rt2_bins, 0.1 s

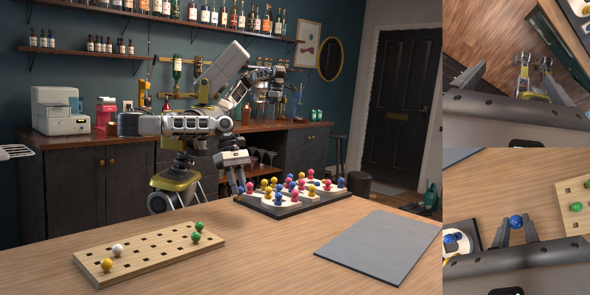R 350 -456 123, 39 -26 -88, -54 -84 1, 24. L 314 254 284, 0 0 -100, 0 -100 0, 110. Base. Camera 619 -1512 473, -30 93 -20, 95 31 6

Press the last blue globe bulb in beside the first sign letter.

0 137 146 128 128 128 137 219 128 128 128 128 128 128 0 128 128 128
